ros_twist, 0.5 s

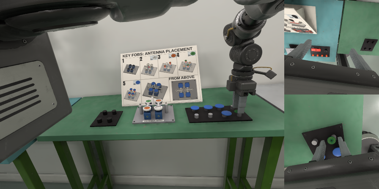R 551 -554 39, 0 0 -100, -99 -16 0, 36. L 564 386 345, 0 0 -100, 0 -100 0, 110. Base. Camera -61 -374 348, 88 30 -36, 28 -95 -12

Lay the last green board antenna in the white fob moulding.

right_twist: {linear: {x: 0.000, y: 0.000, z: -0.012}, angular: {x: 0.00, y: 0.00, z: 0.00}}
right_gripper: {position: 0.019}
left_twist: {linear: {x: 0.000, y: 0.000, z: 0.000}, angular: {x: 0.00, y: 0.00, z: 0.00}}
left_gripper: {position: 0.110}
cmd_vel: {linear: {x: 0.000, y: 0.000}, angular: {z: 0.000}}
